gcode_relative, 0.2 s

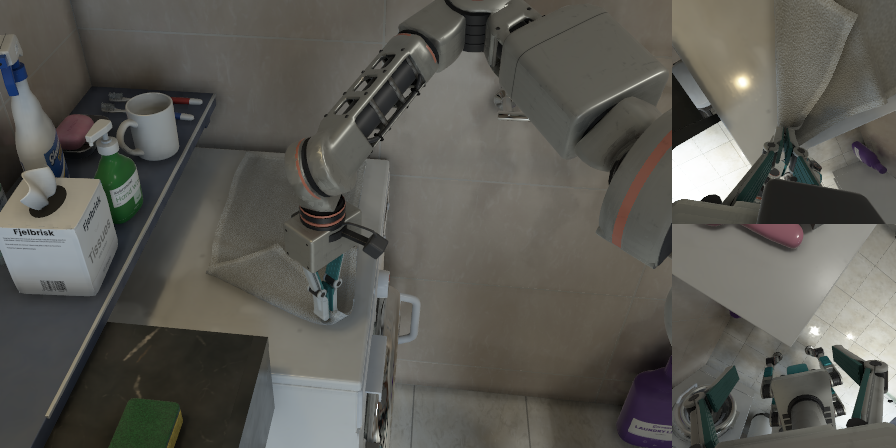R 495 19 899, 0 0 -100, 0 -100 0, 144. L -180 597 799, 1 0 -100, 99 12 1, 4. Camera -626 -19 1596, 46 61 -64, 79 -61 -1

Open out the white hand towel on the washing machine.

T2 G91 G1 X-7.9 Y-7.8 Z-11.7 A0.0 B0.0 C0.0 S3.4
